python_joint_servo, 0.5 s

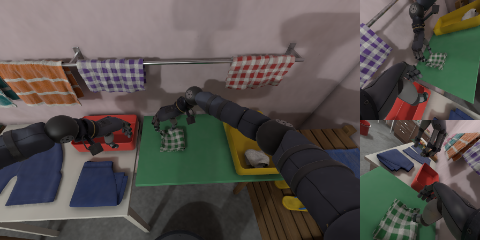R joints 62 8 -77 51 102 -55 -66, 578 69 926, 0 11 -99, -5 99 11, 46, tips 15 16 124, 21 77 125, 4 77 125, -13 78 121, -28 80 109. L joints 49 70 -70 121 55 -41 20, 469 220 1003, 7 -5 -100, -79 60 -9, 43, tips 15 -18 124, 21 -76 125, 3 -76 126, -12 -77 121, -27 -78 110. Torso joints 822. Base. Head 0 50. Camera 127 0 1529, 64 0 -77, 0 -100 0
right.servo_j([1.089, 0.132, -1.347, 0.894, 1.787, -0.966, -1.147])
right.gripper.move(0.046)
right.move_thumb(0.015, 0.016, 0.124)
right.move_index(0.021, 0.077, 0.125)
right.move_middle(0.004, 0.077, 0.125)
right.move_ring(-0.013, 0.078, 0.121)
right.move_little(-0.028, 0.080, 0.109)
left.servo_j([0.857, 1.223, -1.218, 2.120, 0.963, -0.710, 0.357])
left.gripper.move(0.043)
left.move_thumb(0.015, -0.018, 0.124)
left.move_index(0.021, -0.076, 0.125)
left.move_middle(0.003, -0.076, 0.126)
left.move_ring(-0.012, -0.077, 0.121)
left.move_little(-0.027, -0.078, 0.110)
torso.move(0.822)
base.move(0.000, 0.000, 0.000)
head.move(0.000, 0.874)

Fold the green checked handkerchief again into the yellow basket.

right.servo_j([1.049, 0.200, -1.309, 0.908, 1.805, -0.984, -1.226])
right.gripper.move(0.037)
right.move_thumb(0.015, 0.021, 0.124)
right.move_index(0.021, 0.073, 0.125)
right.move_middle(0.004, 0.074, 0.125)
right.move_ring(-0.013, 0.074, 0.121)
right.move_little(-0.028, 0.076, 0.109)
left.gripper.move(0.044)
left.move_middle(0.004, -0.076, 0.125)
left.move_ring(-0.012, -0.076, 0.121)
head.move(0.002, 0.874)
